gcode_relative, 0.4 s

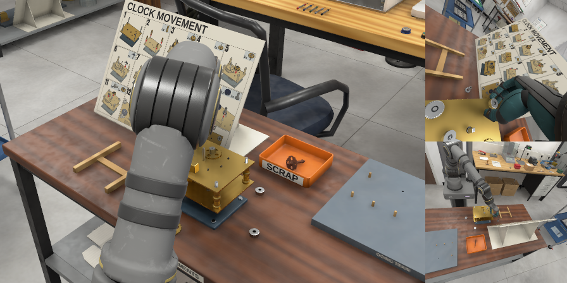R 501 287 117, 0 -3 -100, 70 72 -2, 20, tips 13 23 104, 20 55 105, 4 56 105. Base. Camera -143 -296 702, 63 52 -57, 63 -78 -1

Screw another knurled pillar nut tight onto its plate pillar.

G91 G1 X1.2 Y0.5 Z1.3 A0.3 B0.1 C46.0 S20.2
M100 (index) -0.1 1.4 0.9
M100 (middle) 0.9 -0.3 -0.2
